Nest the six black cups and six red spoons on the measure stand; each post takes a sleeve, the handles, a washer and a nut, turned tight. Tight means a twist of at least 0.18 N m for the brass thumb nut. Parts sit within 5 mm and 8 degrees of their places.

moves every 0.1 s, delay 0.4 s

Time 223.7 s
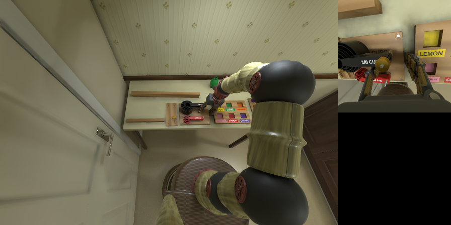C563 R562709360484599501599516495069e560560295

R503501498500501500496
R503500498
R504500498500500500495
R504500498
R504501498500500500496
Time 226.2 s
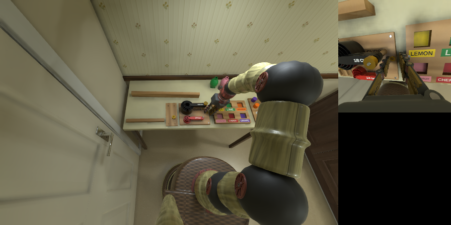C563 R568708360480598501598520495029e563560294

hold
Re499508499
hold
hold
hold
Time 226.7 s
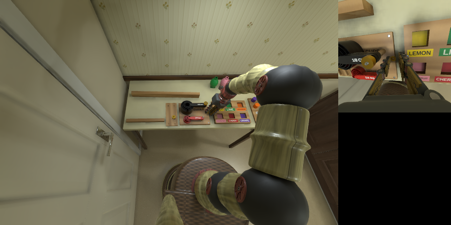C563 R569708360480598501598520495026e563561293

R500500500500497501500
R500500500500494501496
R500500500500495501500
hold
hold
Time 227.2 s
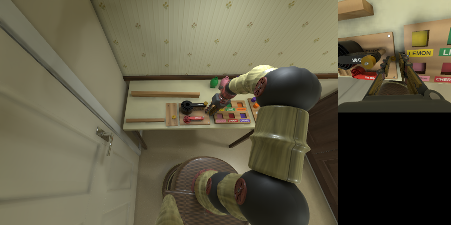C563 R569708360480598501598520495026e563562292

hold
hold
hold
R501500499500500500500
R500500499500500501500
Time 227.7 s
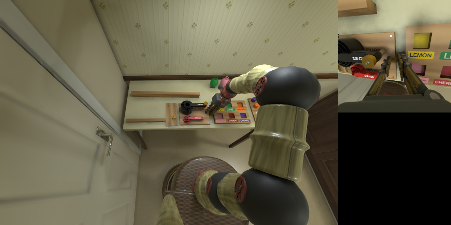C563 R569708360478598500598522501023e564563293

R500500499500500502500
R499500499500500502500
hold
Re500506502
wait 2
R500500499500500500492
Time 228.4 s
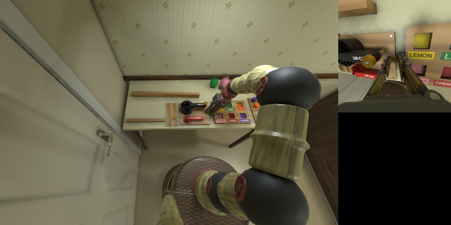C563 R569708360476597500597524501022e564563293

hold
hold
hold
hold
hold
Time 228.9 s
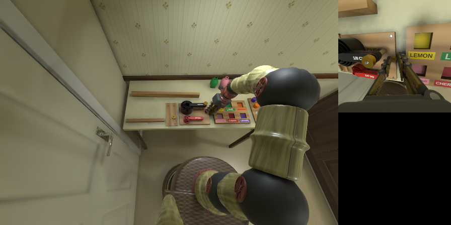C563 R569708360475597500597524501022e564564293

hold
hold
hold
hold
R501497499
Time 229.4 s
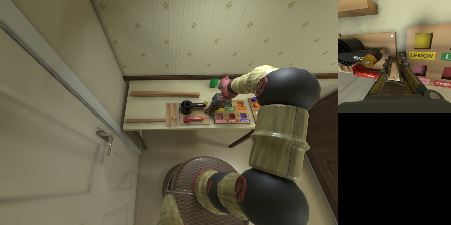C563 R569708360475597500597525501016e565564293

R501494499
R500491500
R499491499
hold
R500497499
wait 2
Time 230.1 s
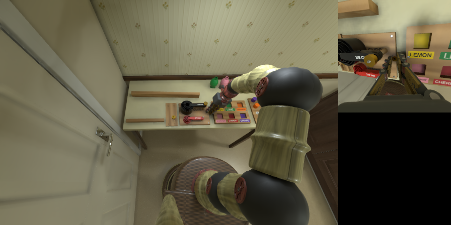C563 R568706360476597500597524501016e564563292

hold
hold
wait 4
R500493499
R500486499
R500478499
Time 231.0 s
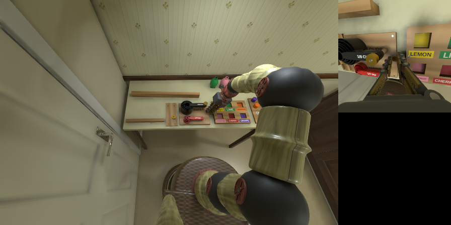C563 R568705360476597500597524501016e564562292

R499474498
R496473493
R493475489
R488482483
R485490479
R484496477
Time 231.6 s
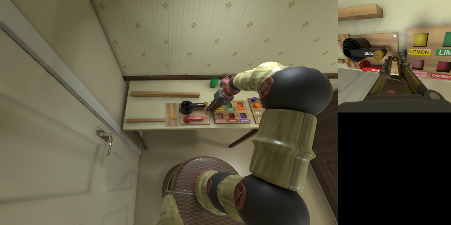C563 R568698360476597500597524501016e563558288

R485498477
R487498480
R490498484
R492498488
R495499491
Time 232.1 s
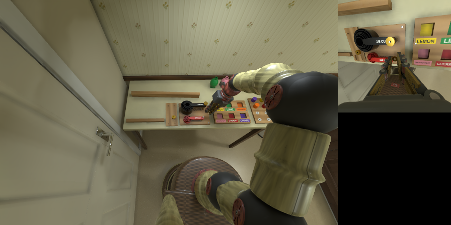C563 R562690352476597500597524501016e558552278

R497499494
hold
hold
Re501505501
hold
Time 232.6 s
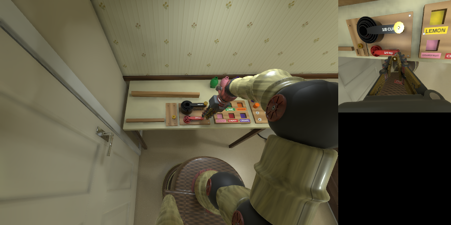C563 R557690344476597500597524501016e556549272

R501498499
hold
hold
hold
hold
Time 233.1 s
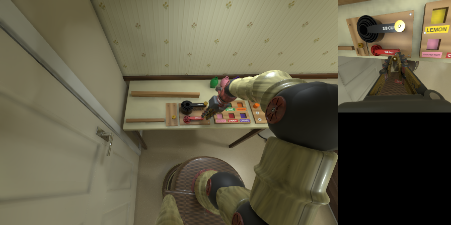C563 R556690344476597500597524501016e555550272

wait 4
R500501502
R499503505
R499504506
R500504505
R500503502
R500503500
hold
hold
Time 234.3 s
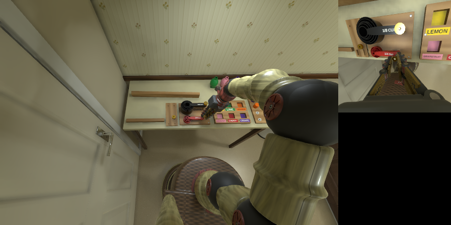C563 R556692346476597500597524501016e556551274

hold
hold
hold
R501501499
R501503498
